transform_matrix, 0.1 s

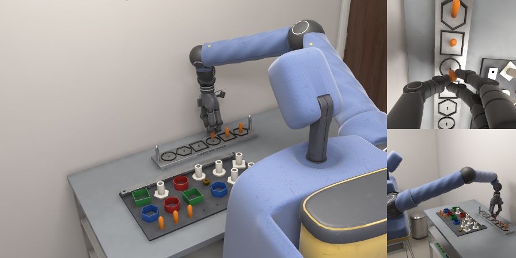R 932 -122 883, -8 -1 -100, -99 -14 8, 0, tips 0 -12 175, 15 16 179, -15 -2 172. Base. Camera -563 487 1822, 82 -29 -50, -36 -93 -6
matrix: 0.137 -0.987 -0.082 0.932 -0.991 -0.137 -0.013 -0.122 0.002 0.083 -0.997 0.883; gripper: 0.000; thumb: 0.000 -0.012 0.175; index: 0.015 0.016 0.179; middle: -0.015 -0.002 0.172
base: 0.000 0.000 0.000

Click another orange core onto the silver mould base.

matrix: 0.140 -0.988 -0.071 0.936 -0.990 -0.139 -0.017 -0.123 0.007 0.073 -0.997 0.875; thumb: 0.000 0.010 0.164; index: 0.015 -0.015 0.164; middle: -0.015 -0.012 0.167
